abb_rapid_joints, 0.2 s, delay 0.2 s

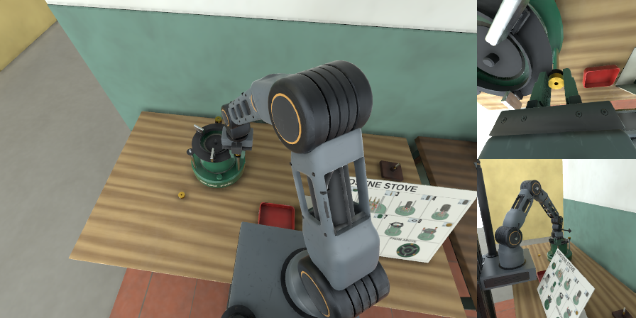R joints -34 32 109 0 39 30, 419 246 189, 0 -1 -100, 8 -100 1, 24. Torso joints 587. Base. Head 9 58. Camera 7 177 820, 52 8 -85, 16 -99 0
MoveAbsJ [-34.5,32.4,108.8,-0.4,39.3,30.3], vmax, fine, tool0;
g_MoveTo 24.4;
Set_torso [587.4];
Set_base [0.0,0.0,0.0];
Set_head [9.2,58.4];

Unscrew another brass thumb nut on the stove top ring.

MoveAbsJ [-34.3,32.6,108.2,0.0,39.8,-25.1], vmax, fine, tool0;
g_MoveTo 0.4;
